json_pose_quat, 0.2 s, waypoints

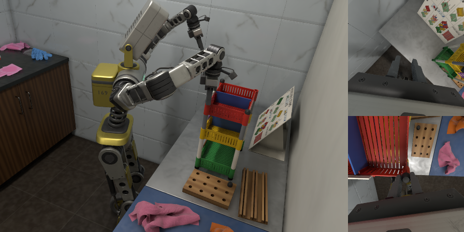R 409 -207 381, 2 0 -100, -11 -99 0, 22. L 405 331 443, 42 8 -91, 18 -98 0, 30. Base. Camera 230 -1265 936, 3 85 -52, 100 1 9
{"right": {"position": [0.409, -0.207, 0.381], "rotation": [0.000, 0.998, -0.055, 0.011], "gripper": 0.022}, "left": {"position": [0.405, 0.331, 0.443], "rotation": [0.019, -0.972, -0.088, -0.215], "gripper": 0.030}, "base": [0.000, 0.000, 0.000]}

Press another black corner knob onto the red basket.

{"right": {"position": [0.410, -0.207, 0.381], "rotation": [0.002, 0.999, -0.050, 0.007], "gripper": 0.013}, "left": {"position": [0.407, 0.330, 0.443], "rotation": [0.018, -0.973, -0.083, -0.215]}, "base": [0.000, 0.000, -0.001]}
